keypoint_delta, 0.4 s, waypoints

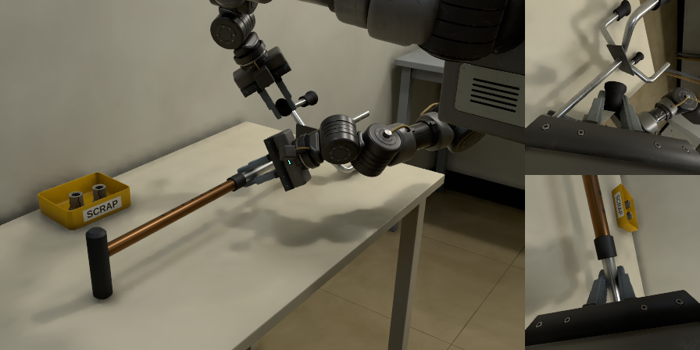R -30 533 1159, -85 47 22, -40 -86 30, 18. L 48 425 1269, 51 86 9, 86 -51 7, 26. Base. Camera 607, 0 42 91, 100 0 0

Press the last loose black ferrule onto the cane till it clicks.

R501498500493483505507515494 L620510570479506531522476554 B500500500
